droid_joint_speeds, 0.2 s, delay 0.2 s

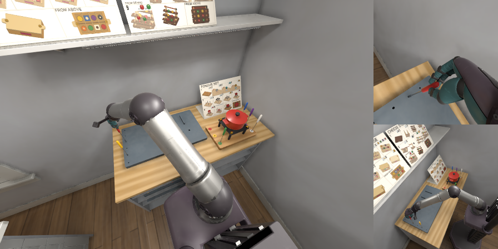R joints -26 50 2 69 -3 20 2, 672 341 210, 5 3 -100, 88 47 5, 4, tips 15 36 124, 24 56 126, 6 54 125, -10 38 58, -21 40 52. Torso joints 809. Base. Camera 15 125 831, 60 -26 -76, -39 -92 0

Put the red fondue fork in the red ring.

[0.08, -0.39, -0.21, 0.55, 0.03, -0.17, 0.18, 1.00, 0.000, 0.000, 0.000, 0.000, 0.000, 0.000, 0.000, 0.000, 0.000, 0.000, 0.000, 0.000, 0.000, 0.000, 0.000, 0.000, 0.000, 0.000, 0.00]
